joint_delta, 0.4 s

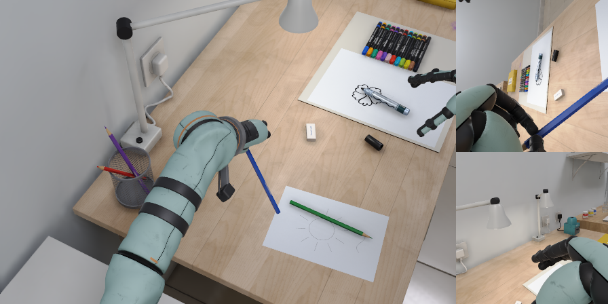R joints 80 43 -32 139 79 -126 162, 494 -23 283, 35 69 -63, 93 -35 12, 81, tips 13 -10 103, 18 89 104, 3 90 105. L joints 61 77 -31 108 107 -60 -28, 598 232 164, 50 2 -87, -21 97 -10, 0, tips 15 -30 90, 16 -45 92, 5 -37 53. Torso joints 123. Camera 3 440 910, 61 -18 -77, -30 -95 -1

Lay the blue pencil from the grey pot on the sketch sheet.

L429510483598377598728500t500495498i501506496m500500500
